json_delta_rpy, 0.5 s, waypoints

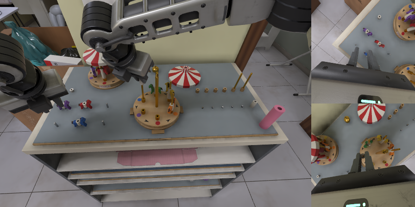R 482 32 144, 44 -24 -87, -48 -88 0, 12. L 400 271 119, 36 22 -91, 52 -85 0, 26. Base. Head -2 48. Camera 119 -2 431, 67 -2 -74, -3 -100 0

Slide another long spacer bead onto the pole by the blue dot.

{"right": {"position": {"x": -0.4, "y": 0.0, "z": -59.8}, "grip": 0.00}, "base": {"forward": -0.1, "left": 0.0, "turn_left": 0.0}, "head": {"pan": -0.1, "tilt": 0.0}}
